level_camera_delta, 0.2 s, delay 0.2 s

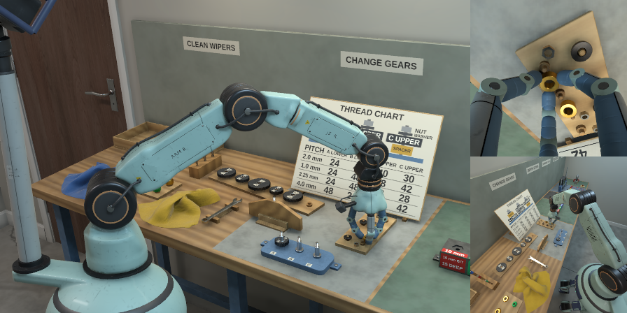R 300 835 1307, 0 100 1, 8 -1 100, 21, tips 0 -18 147, 17 10 147, -16 9 147. Base. Camera 863, -3 40 91, 100 7 0

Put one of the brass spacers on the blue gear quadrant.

R500500500500499500483t500507496i492495496m508495495 B500500500
